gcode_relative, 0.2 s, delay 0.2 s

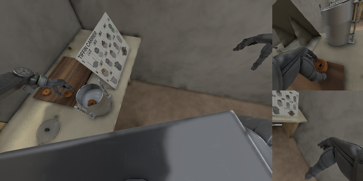R 322 -466 336, 0 0 -100, 100 0 0, 81, tips 13 -11 103, 18 89 104, 3 90 105, -11 90 102, -24 88 86. L 454 359 61, -33 -14 -94, -39 92 0, 31, tips 13 -10 104, 13 -68 105, 5 -38 54, -8 -35 49, -18 -34 44. Base. Camera 114 -11 616, 45 -8 -89, -17 -98 0

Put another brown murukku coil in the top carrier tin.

T2 G91 G1 X-0.1 Y-10.8 Z0.7 A0.0 B0.0 C0.0 S15.6
